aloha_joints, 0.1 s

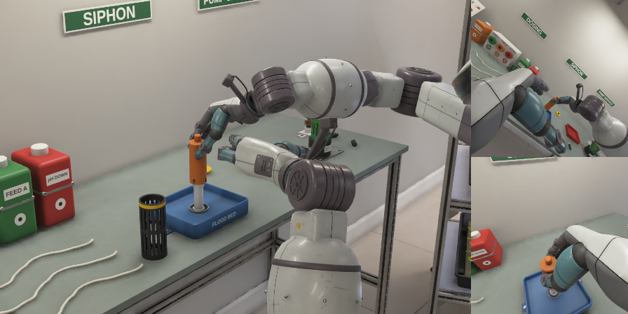R joints 122 64 -78 116 44 -84 124, 821 -335 184, 52 29 -81, 48 -87 0, 34, tips 21 29 153, 30 82 154, 6 83 154. L joints 72 17 -23 142 38 -76 96, 588 -80 299, 9 -97 -23, -100 -8 -5, 119, tips 21 14 152, 30 -130 154, 6 -130 154. Torso joints 286. Base. Camera 316 1092 747, 26 -90 -36, -96 -28 0
[1.250, 0.296, -0.400, 2.483, 0.671, -1.334, 1.670, 1.00, 0.021, 0.014, 0.152, 0.030, -0.130, 0.154, 0.006, -0.130, 0.154, 2.133, 1.121, -1.365, 2.027, 0.771, -1.465, 2.173, 0.28, 0.021, 0.029, 0.153, 0.030, 0.082, 0.154, 0.006, 0.083, 0.154, 0.286, 0.000, 0.000, 0.000]

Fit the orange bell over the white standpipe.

[1.251, 0.296, -0.400, 2.483, 0.672, -1.335, 1.671, 1.00, 0.021, 0.013, 0.152, 0.030, -0.130, 0.154, 0.006, -0.130, 0.154, 2.097, 1.129, -1.399, 2.036, 0.723, -1.427, 2.211, 0.16, 0.024, 0.054, 0.147, 0.029, 0.066, 0.150, 0.006, 0.074, 0.151, 0.286, 0.000, 0.000, 0.000]
